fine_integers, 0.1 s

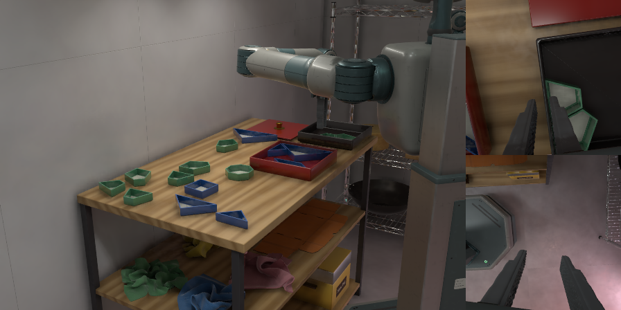R 421 -321 227, 0 1 -100, 55 -84 -1, 52. L 583 111 90, 0 0 -100, 71 -70 0, 20. Base. Camera -1235 878 637, 92 -21 -33, -22 -97 -1
42084,-32070,22690,-30041,-8979,-34,5223,58285,11076,9026,-28951,-12136,-36,2039,0,0,0

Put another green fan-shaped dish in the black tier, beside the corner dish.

42072,-31977,22737,-30062,-8985,-31,5223,54346,19046,9503,-28840,-12235,92,2039,-2,0,-4
